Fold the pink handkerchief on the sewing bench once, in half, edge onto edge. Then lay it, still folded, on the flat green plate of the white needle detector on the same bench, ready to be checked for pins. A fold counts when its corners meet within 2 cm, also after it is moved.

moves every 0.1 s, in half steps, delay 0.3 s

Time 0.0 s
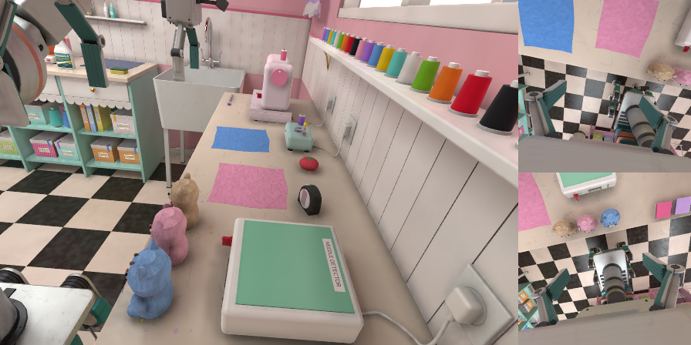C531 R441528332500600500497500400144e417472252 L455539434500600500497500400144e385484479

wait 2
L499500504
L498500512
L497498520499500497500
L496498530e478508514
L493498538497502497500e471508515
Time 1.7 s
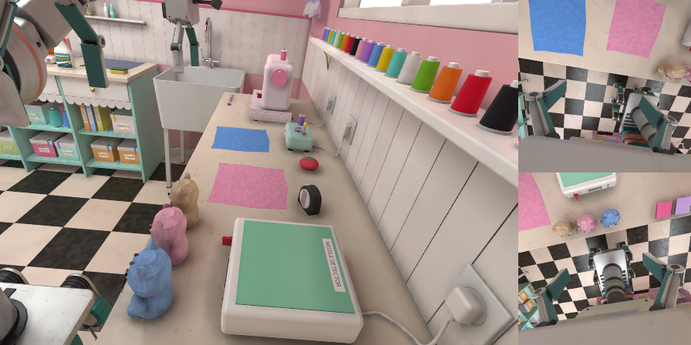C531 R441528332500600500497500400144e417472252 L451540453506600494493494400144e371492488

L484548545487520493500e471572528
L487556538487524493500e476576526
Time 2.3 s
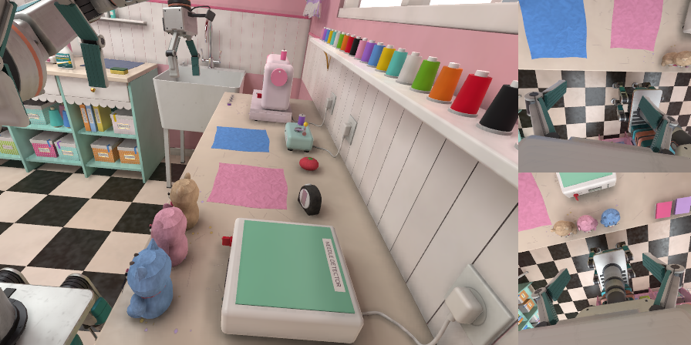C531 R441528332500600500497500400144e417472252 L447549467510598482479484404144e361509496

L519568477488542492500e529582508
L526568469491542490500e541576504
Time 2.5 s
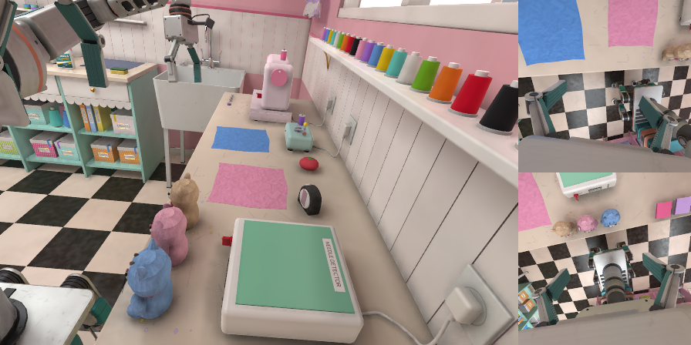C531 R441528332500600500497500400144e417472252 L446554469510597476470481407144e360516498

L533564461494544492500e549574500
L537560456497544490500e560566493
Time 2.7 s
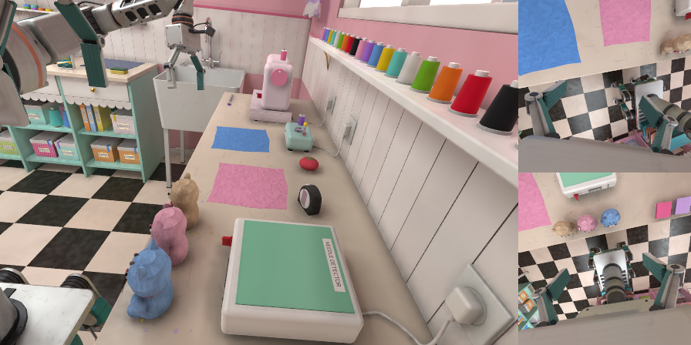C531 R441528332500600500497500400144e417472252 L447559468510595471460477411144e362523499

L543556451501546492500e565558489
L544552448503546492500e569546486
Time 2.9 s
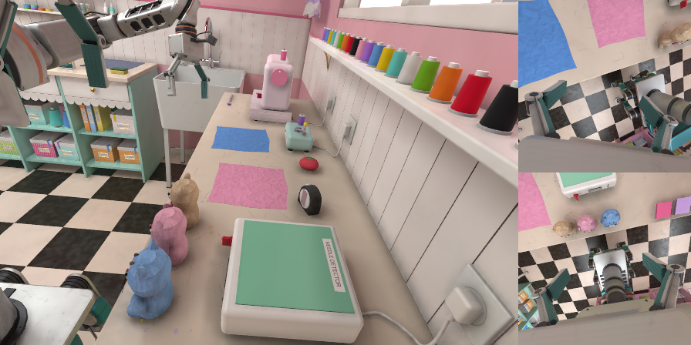C531 R441528332500600500497500400144e417472252 L449565466508594467448476418144e364530499

L546546446505546491500e572534483
L546540446510546491500e571526480
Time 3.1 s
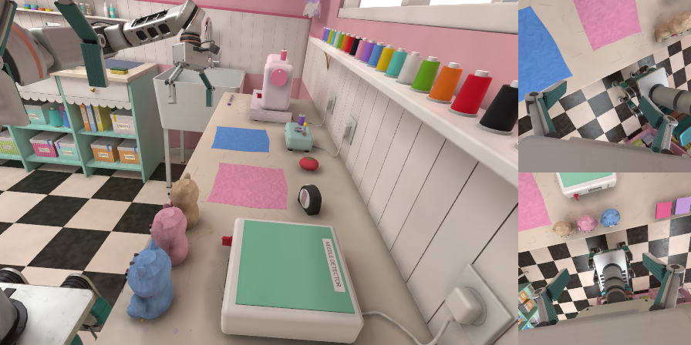C531 R441528332500600500497500400144e417472252 L452570462507593465438476425144e369536499

L546532448512544491500e574516477
L544526448513544492500e573510475
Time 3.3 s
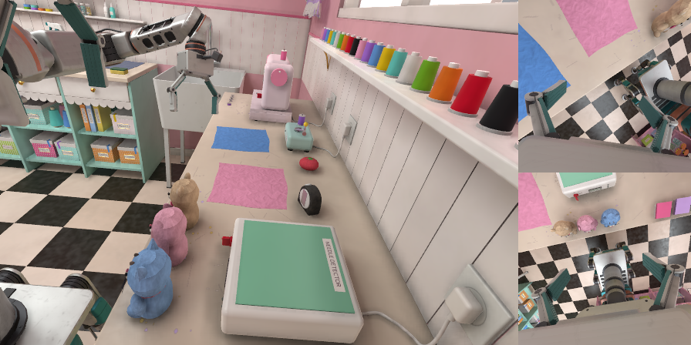C531 R441528332500600500497500400144e417472252 L455575458504593465428478434144e375540498

L544520452515542493500e571498474
L544514454518542491500e569490473
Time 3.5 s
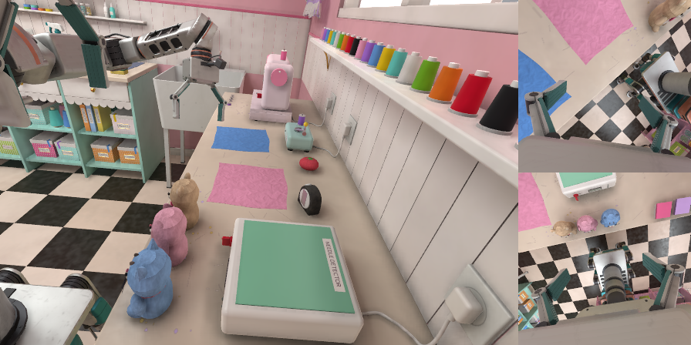C531 R441528332500600500497500400144e417472252 L459579454501594466419481444144e381543496

L540508459518540491500e564482474
L539502463520538492500e558482474
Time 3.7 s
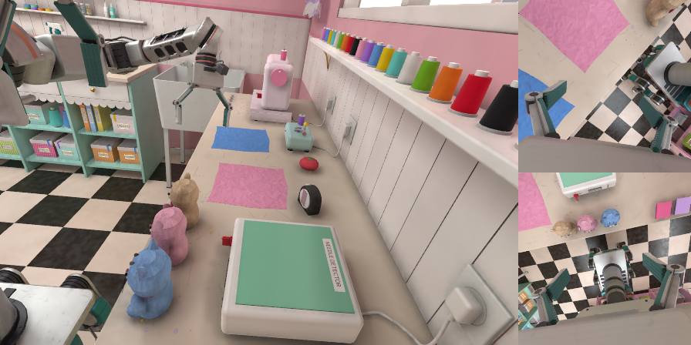C531 R441528332500600500497500400144e417472252 L463581449499595469412484454144e387544494

L537500468520534492500e554478474
L533496471519532494500e550478473
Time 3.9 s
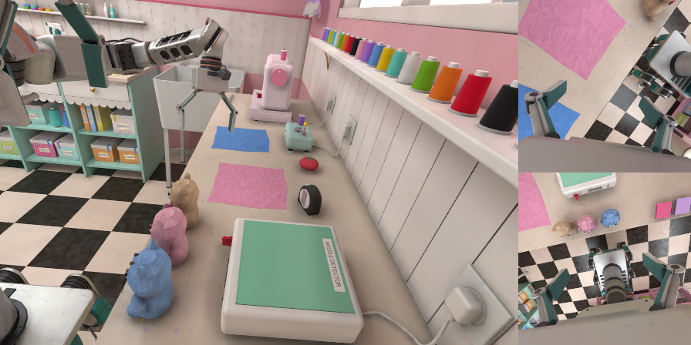C531 R441528332500600500497500400144e417472252 L467583446498597474407488465144e393543492

L529494476519528494500e542476477
L527492482517526495500e538476477
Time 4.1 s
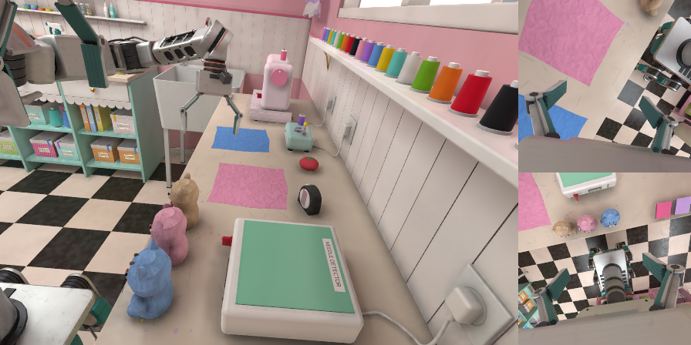C531 R441528332500600500497500400144e417472252 L470583442497598479403492475144e398542489

L522492485515522495500e529476483
L521490488514518496500e525478483
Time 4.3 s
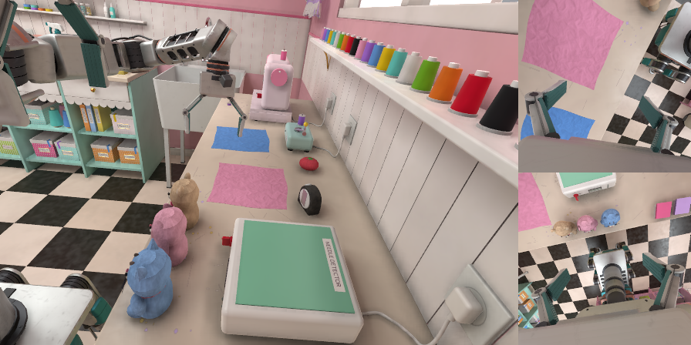C531 R441528332500600500497500400144e417472252 L473583440497599485401495484144e402540487

L516492491512514496500e519480488
L513492492510512497500e514484490
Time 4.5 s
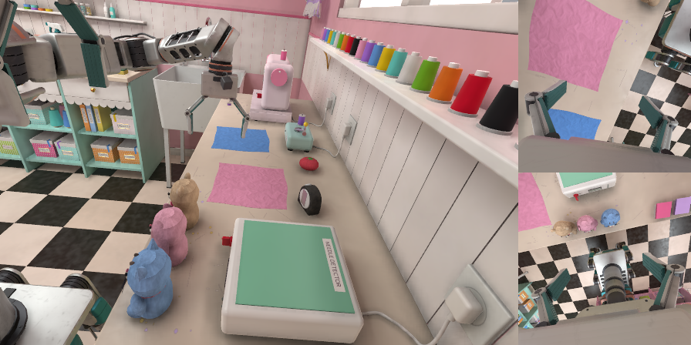C531 R441528332500600500497500400144e417472252 L475582438498600491400497492144e406538485

L508496496507510498500
L507496498
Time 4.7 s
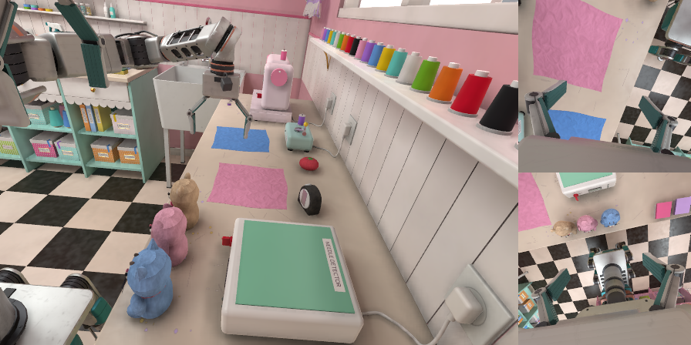C531 R441528332500600500497500400144e417472252 L477582437499600495400498497144e408536484

L504498499503502499500
hold
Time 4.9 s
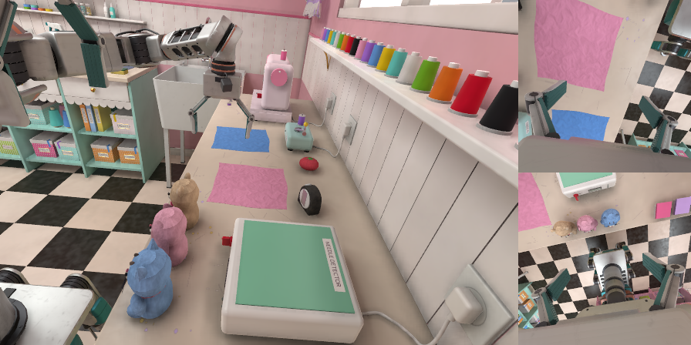C531 R441528332500600500497500400144e417472252 L478581436499600498400499501144e410534482

hold
L500502500500500500460
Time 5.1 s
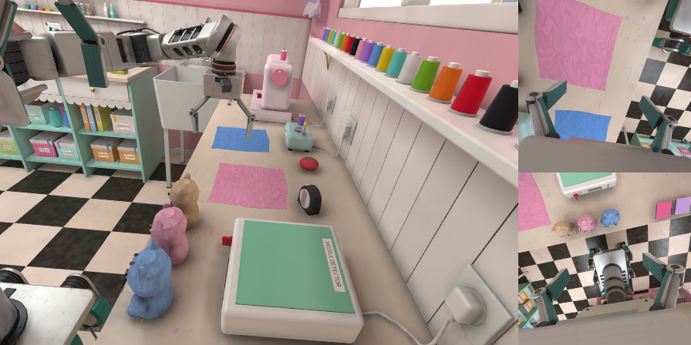C531 R441528332500600500497500400144e417472252 L478581436500600499400500503144e410534482

L500518500500500500460
L500540500500500500460
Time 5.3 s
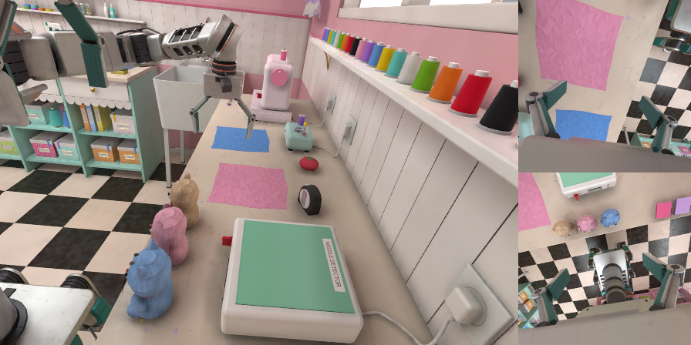C531 R441528332500600500497500400144e417472252 L479580436500600500400500504144e411534482

L500572500500500500460
L502596501500500500460
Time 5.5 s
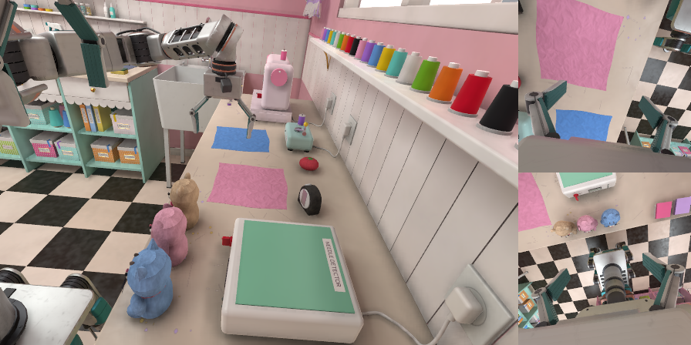C531 R441528332500600500497500400144e417472252 L479580436500600500400500503143e411534482

L502608501500500500460
L504608501500500500460
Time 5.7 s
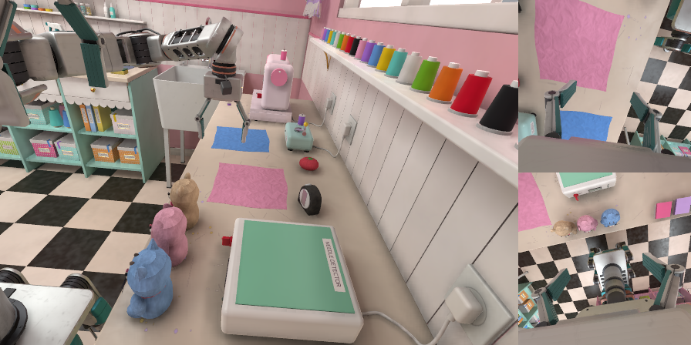C531 R441528332500600500497500400144e417472252 L479583436500600500400500504104e410535482

L502590501500500500469
L502570501
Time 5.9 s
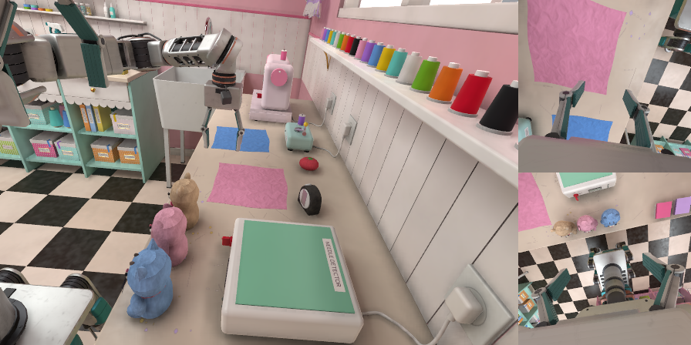C531 R441528332500600500497500400144e417472252 L479590436500600500400500504070e410538482

L500542500
hold
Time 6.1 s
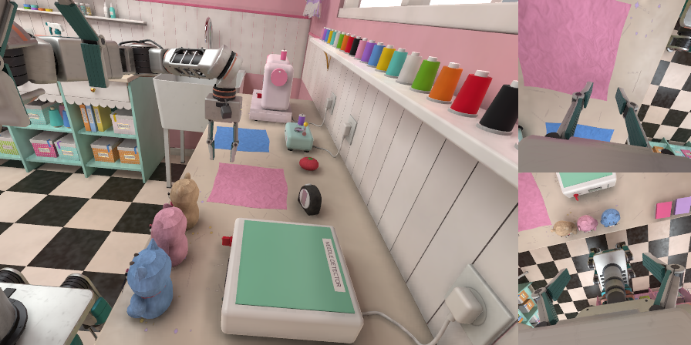C531 R441528332500600500497500400144e417472252 L479599436499600500400499504042e410543482

hold
hold
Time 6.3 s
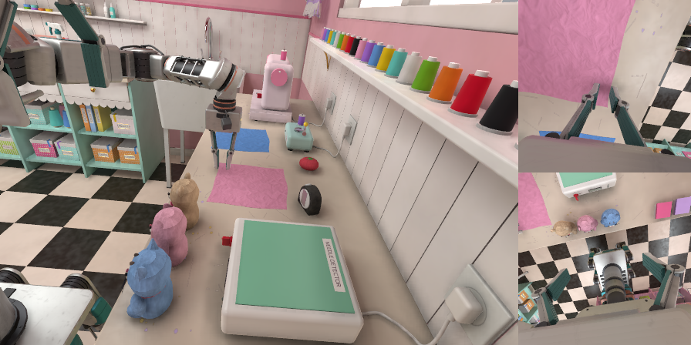C531 R441528332500600500497500400144e417472252 L479606436499600500400499504024e409546482

hold
L502506501500500500490
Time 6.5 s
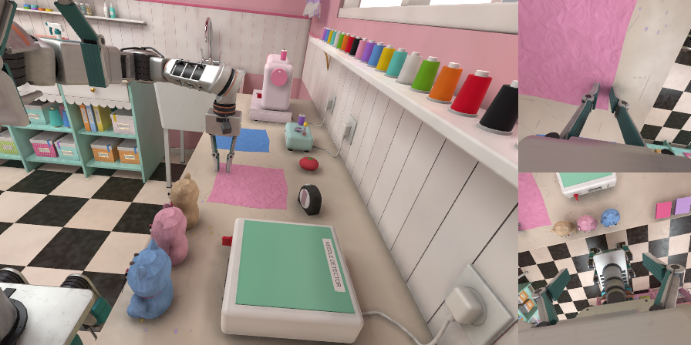C531 R441528332500600500497500400144e417472252 L479608436500600500400500504024e409546482

L504508499500500500490
L508508501500500500490
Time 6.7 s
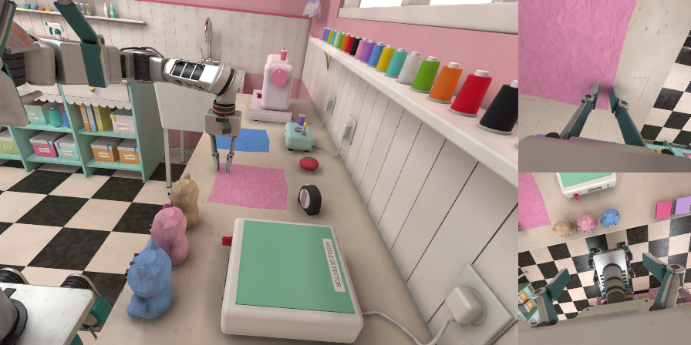C531 R441528332500600500497500400144e417472252 L479608436500600500400500504024e409547482

L509506499500500500493
L511506500500500500493
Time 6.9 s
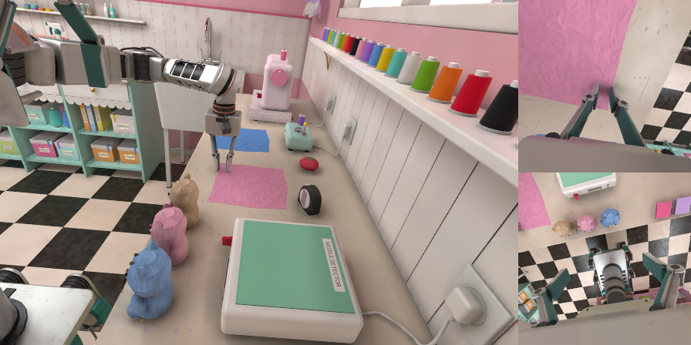C531 R441528332500600500497500400144e417472252 L480608436500600500400500503016e409547482

L509504499
L506504500500500500495
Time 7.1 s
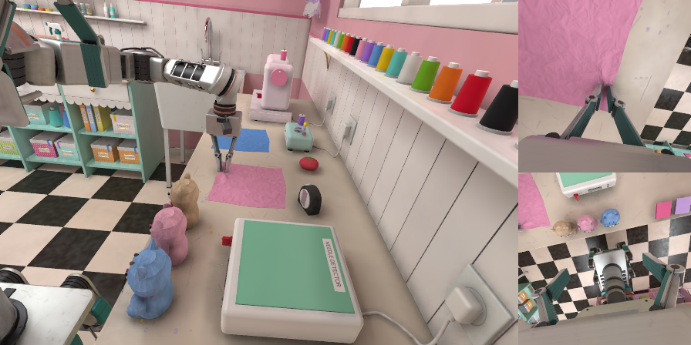C531 R441528332500600500497500400144e417472252 L480608436500600500400500503008e409547482

L506500500
L512484502
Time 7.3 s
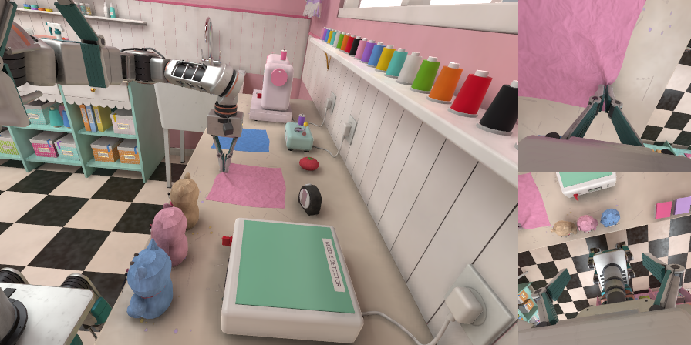C531 R441528332500600500497500400144e417472252 L481608436500600500400500504003e410547481

L527466503
L554444504
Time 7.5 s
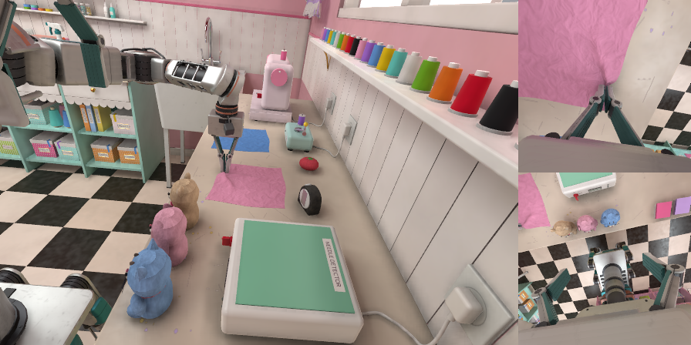C531 R441528332500600500497500400144e417472252 L482608436500600500400500504002e410547481

L579438504
L605458503
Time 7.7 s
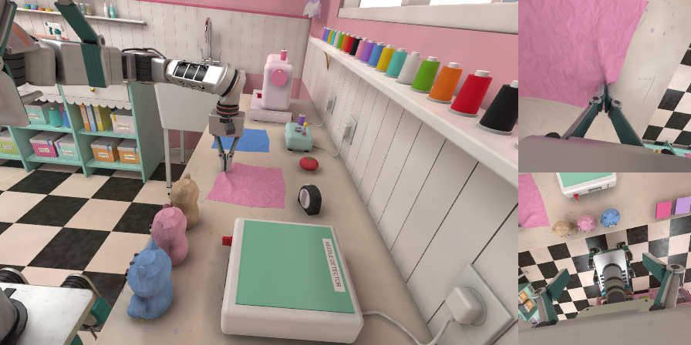C531 R441528332500600500497500400144e417472252 L483607436500600500400500504002e411547481

L618490501
L618522497
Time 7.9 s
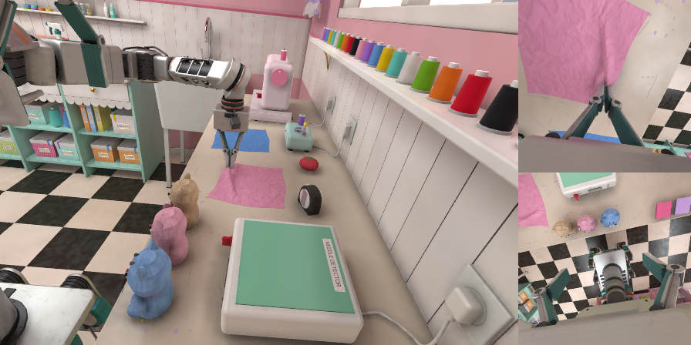C531 R441528332500600500497500400144e417472252 L487602436500600500400500504002e413545479

L608538493
L591540489
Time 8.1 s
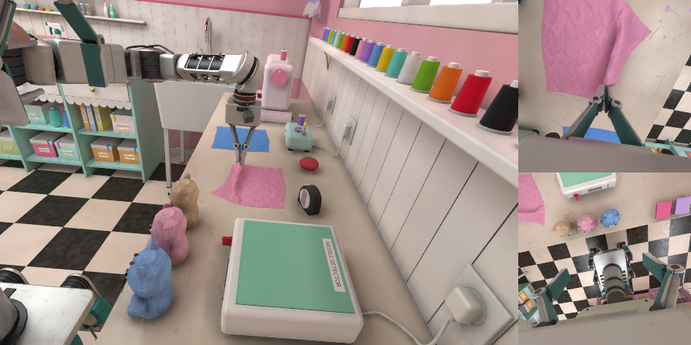C531 R441528332500600500497500400144e417472252 L496599437499600499400499504002e419543474

L569534490
L543522492
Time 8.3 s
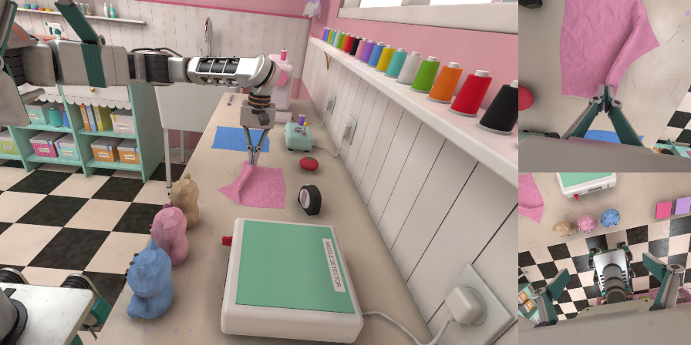C531 R441528332500600500497500400144e417472252 L506601436499600499400499504002e426544467

hold
hold
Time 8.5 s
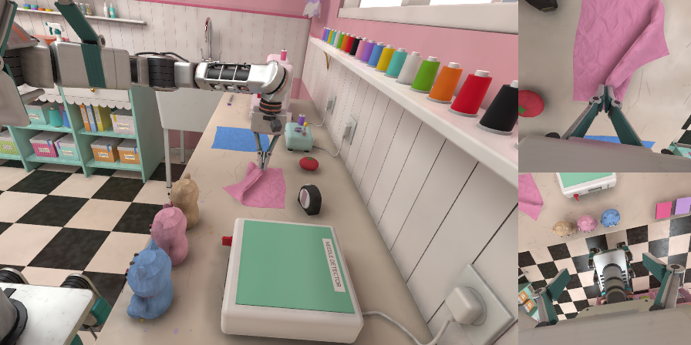C531 R441528332500600500497500400144e417472252 L513604435499600499400499504002e431545459

L502502501
hold
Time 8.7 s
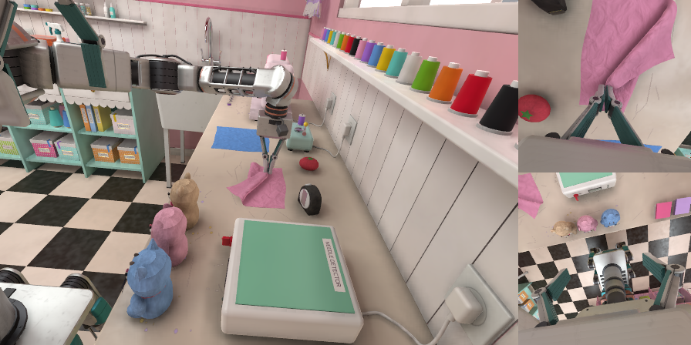C531 R441528332500600500497500400144e417472252 L516606435500600500400500503002e434546454

hold
L500500500500500500516
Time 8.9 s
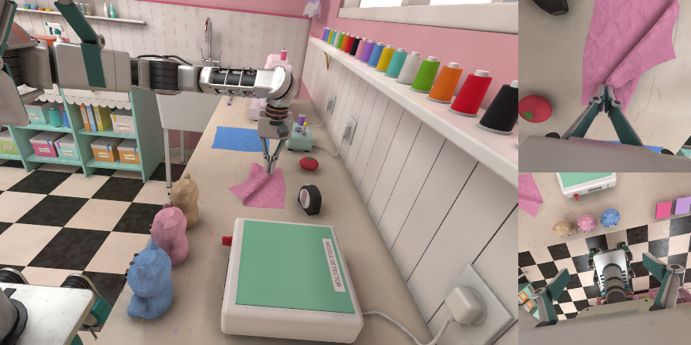C531 R441528332500600500497500400144e417472252 L517606435500600500400500504002e435546453

L500498500500500500536
L501498504
L500498511500500500534
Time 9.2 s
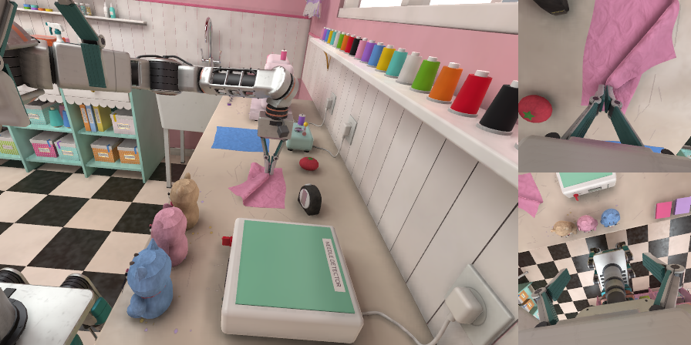C531 R441528332500600500497500400144e417472252 L517606435500600500400500504002e435546453

L499498521
L498498529
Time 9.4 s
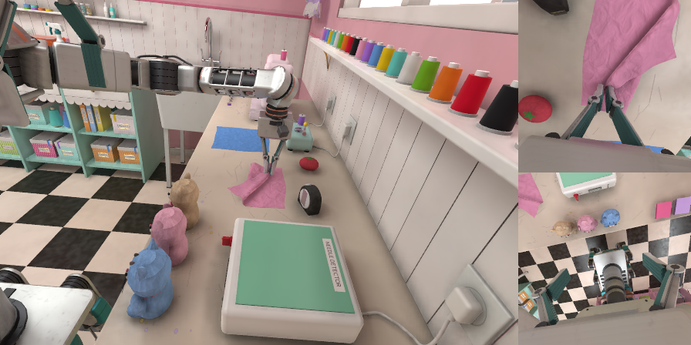C531 R441528332500600500497500400144e417472252 L517606435500600500400500504016e435546453

L503500533
L514500532
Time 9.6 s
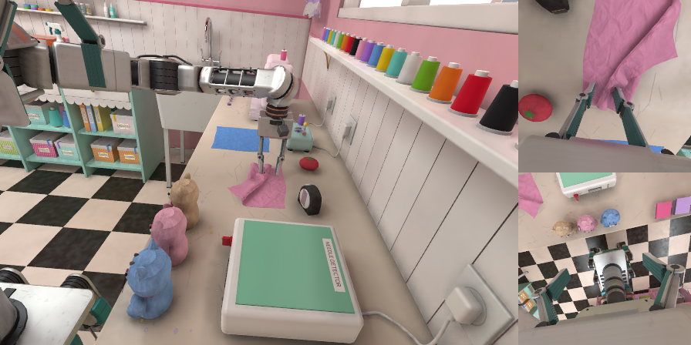C531 R441528332500600500497500400144e417472252 L517606436500600500400500504040e435546453

L529502525
L543500515
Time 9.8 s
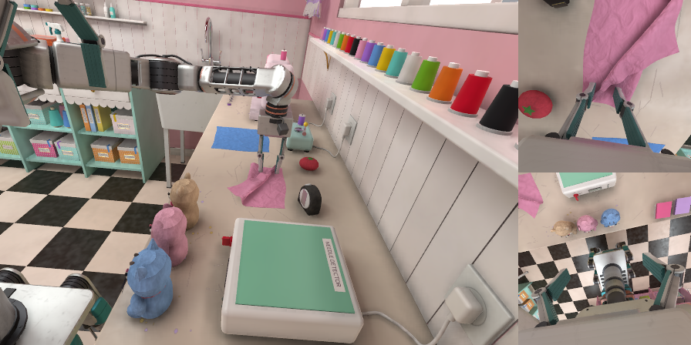C531 R441528332500600500497500400144e417472252 L517605438500600500400500504040e434546454

L549500506
L550498503
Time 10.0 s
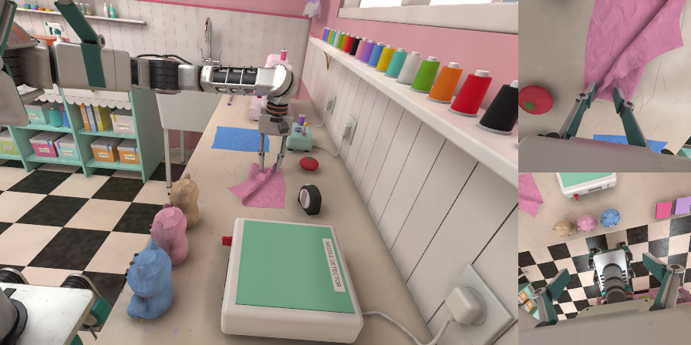C531 R441528332500600500497500400144e417472252 L518606441500600500400500504040e434546454

L542492502
L530474500
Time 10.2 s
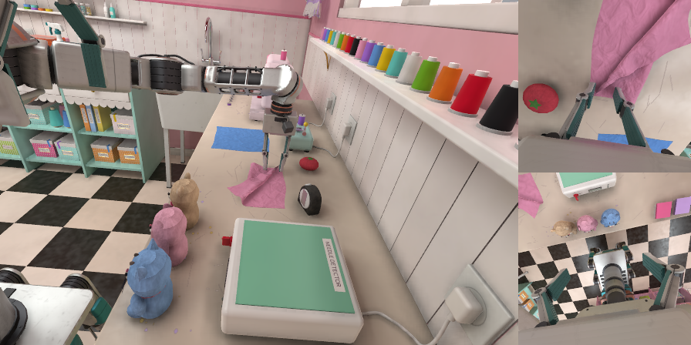C531 R441528332500600500497500400144e417472252 L522606442500600500400500504040e437545450

L514462496503502499500
L500456489
